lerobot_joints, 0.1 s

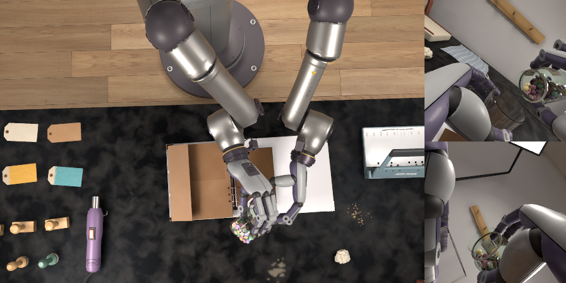R joints -14 61 86 10 -66 -62, 786 -131 182, 88 -33 -34, 47 48 74, 57, tips 18 13 137, 26 86 138, 5 88 138, -15 85 134. L joints -12 74 70 -40 -35 89, 768 -89 101, 18 -95 -26, -98 -19 -1, 62, tips 17 -14 137, 26 -92 138, 6 -92 138, -15 -87 133. Camera 668 -194 1076, -11 3 -99, 30 95 -1
{"right_j1.pos": -14.0, "right_j2.pos": 60.5, "right_j3.pos": 86.0, "right_j4.pos": 10.2, "right_j5.pos": -66.1, "right_j6.pos": -61.7, "right_grip.pos": 54, "right_thumb_x.pos": 17.8, "right_thumb_y.pos": 13.2, "right_thumb_z.pos": 136.8, "right_index_x.pos": 25.6, "right_index_y.pos": 85.9, "right_index_z.pos": 137.8, "right_middle_x.pos": 5.5, "right_middle_y.pos": 87.7, "right_middle_z.pos": 137.9, "right_ring_x.pos": -14.9, "right_ring_y.pos": 85.2, "right_ring_z.pos": 133.8, "left_j1.pos": -12.0, "left_j2.pos": 73.7, "left_j3.pos": 70.4, "left_j4.pos": -40.5, "left_j5.pos": -34.7, "left_j6.pos": 88.8, "left_grip.pos": 58, "left_thumb_x.pos": 16.7, "left_thumb_y.pos": -14.0, "left_thumb_z.pos": 136.8, "left_index_x.pos": 26.3, "left_index_y.pos": -92.5, "left_index_z.pos": 138.0, "left_middle_x.pos": 5.5, "left_middle_y.pos": -91.6, "left_middle_z.pos": 138.0, "left_ring_x.pos": -15.1, "left_ring_y.pos": -87.3, "left_ring_z.pos": 133.2}

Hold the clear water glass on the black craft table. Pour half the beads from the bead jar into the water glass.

{"right_j1.pos": -13.8, "right_j2.pos": 61.5, "right_j3.pos": 86.5, "right_j4.pos": 7.3, "right_j5.pos": -69.1, "right_j6.pos": -68.3, "right_grip.pos": 40, "right_thumb_x.pos": 18.6, "right_thumb_y.pos": 41.4, "right_thumb_z.pos": 131.7, "right_index_x.pos": 24.7, "right_index_y.pos": 72.2, "right_index_z.pos": 135.8, "right_middle_x.pos": 5.5, "right_middle_y.pos": 78.1, "right_middle_z.pos": 135.7, "right_ring_x.pos": -15.0, "right_ring_y.pos": 81.6, "right_ring_z.pos": 133.0, "left_j1.pos": -12.0, "left_j2.pos": 73.6, "left_j3.pos": 70.4, "left_j4.pos": -40.5, "left_j5.pos": -34.7, "left_j6.pos": 88.8, "left_grip.pos": 45, "left_thumb_x.pos": 18.6, "left_thumb_y.pos": -38.1, "left_thumb_z.pos": 132.8, "left_index_x.pos": 25.4, "left_index_y.pos": -78.4, "left_index_z.pos": 136.3, "left_middle_x.pos": 5.5, "left_middle_y.pos": -81.4, "left_middle_z.pos": 136.3, "left_ring_x.pos": -15.2, "left_ring_y.pos": -86.2, "left_ring_z.pos": 133.0}
